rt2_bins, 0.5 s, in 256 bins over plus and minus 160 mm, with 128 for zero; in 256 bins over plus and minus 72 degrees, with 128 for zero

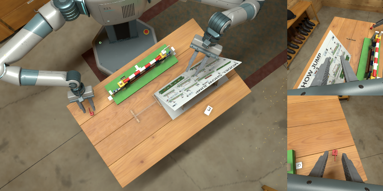R 534 -297 887, 50 1 -87, 1 -100 0, 44. L 510 262 1152, 49 -42 -77, -65 -76 0, 34. Base. Camera 727 -33 2292, -14 4 -99, 24 97 1

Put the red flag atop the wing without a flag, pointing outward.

0 141 128 98 128 129 131 168 128 128 128 128 128 128 187 128 128 128
